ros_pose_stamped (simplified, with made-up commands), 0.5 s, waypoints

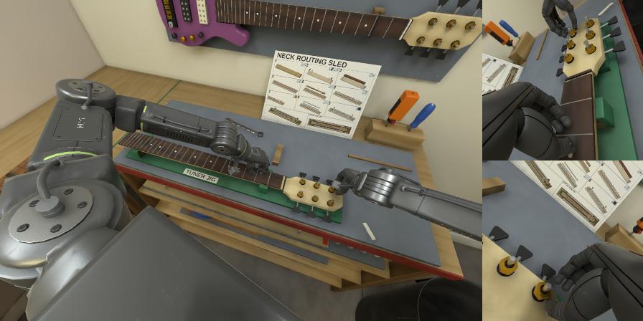R 545 -51 73, -2 7 -100, 97 24 0, 21, tips 13 23 104, 18 56 105, 3 56 105, -10 57 102, -23 58 92. L 448 197 81, 1 0 -100, -73 68 -1, 12, tips 12 -28 103, 17 -52 104, 3 -54 105, -11 -56 102, -23 -58 92. Base. Head 33 52. Camera 114 41 616, 51 34 -79, 55 -84 0
right_pose: {position: {x: 0.5447, y: -0.0514, z: 0.0725}, orientation: {x: -0.616, y: -0.787, z: -0.022, w: 0.030}}
right_gripper: {position: 0.0205}
right_thumb: {thumb_x: 0.0130, thumb_y: 0.0231, thumb_z: 0.1040}
right_index: {index_x: 0.0178, index_y: 0.0563, index_z: 0.1053}
right_middle: {middle_x: 0.0034, middle_y: 0.0561, middle_z: 0.1053}
right_ring: {ring_x: -0.0104, ring_y: 0.0567, ring_z: 0.1020}
right_little: {little_x: -0.0229, little_y: 0.0581, little_z: 0.0918}
left_pose: {position: {x: 0.4480, y: 0.1965, z: 0.0809}, orientation: {x: -0.400, y: 0.917, z: -0.004, w: 0.003}}
left_gripper: {position: 0.0124}
left_thumb: {thumb_x: 0.0124, thumb_y: -0.0279, thumb_z: 0.1031}
left_index: {index_x: 0.0172, index_y: -0.0520, index_z: 0.1044}
left_middle: {middle_x: 0.0032, middle_y: -0.0538, middle_z: 0.1046}
left_ring: {ring_x: -0.0106, ring_y: -0.0561, ring_z: 0.1023}
left_little: {little_x: -0.0231, little_y: -0.0581, little_z: 0.0916}
base: {forward: 0.0000, left: 0.0000, turn_left: 0.000}
head: {pan: 0.583, tilt: 0.909}

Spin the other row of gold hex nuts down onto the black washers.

right_pose: {position: {x: 0.5211, y: 0.0497, z: 0.0726}, orientation: {x: -0.616, y: -0.787, z: -0.021, w: 0.026}}
right_thumb: {thumb_x: 0.0135, thumb_y: 0.0227, thumb_z: 0.1042}
right_index: {index_x: 0.0174, index_y: 0.0556, index_z: 0.1053}
right_middle: {middle_x: 0.0035, middle_y: 0.0554, middle_z: 0.1047}
right_ring: {ring_x: -0.0108, ring_y: 0.0566, ring_z: 0.1023}
right_little: {little_x: -0.0229, little_y: 0.0580, little_z: 0.0918}
left_pose: {position: {x: 0.4472, y: 0.1982, z: 0.0721}, orientation: {x: -0.400, y: 0.917, z: -0.001, w: 0.001}}
left_gripper: {position: 0.0178}
left_thumb: {thumb_x: 0.0126, thumb_y: -0.0249, thumb_z: 0.1048}
left_index: {index_x: 0.0174, index_y: -0.0553, index_z: 0.1055}
left_middle: {middle_x: 0.0032, middle_y: -0.0553, middle_z: 0.1054}
left_ring: {ring_x: -0.0107, ring_y: -0.0560, ring_z: 0.1023}
left_little: {little_x: -0.0230, little_y: -0.0580, little_z: 0.0916}
base: {forward: 0.0001, left: 0.0001, turn_left: 0.000}
